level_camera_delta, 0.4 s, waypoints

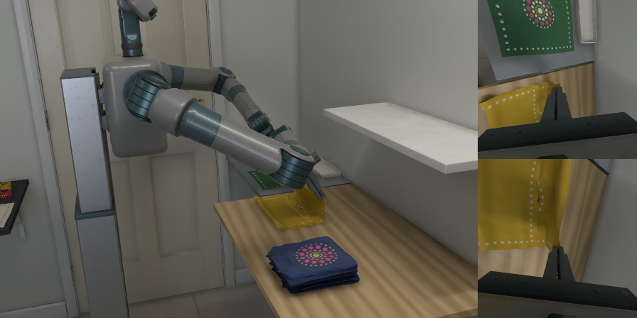R 251 664 1641, 50 86 14, 83 -52 22, 3. L 182 669 1893, 50 86 13, 83 -52 22, 2. Base. Camera 764, -1 30 95, 100 5 0

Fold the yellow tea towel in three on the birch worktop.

R454510484501501495503 L459509486502500495498 B500500500
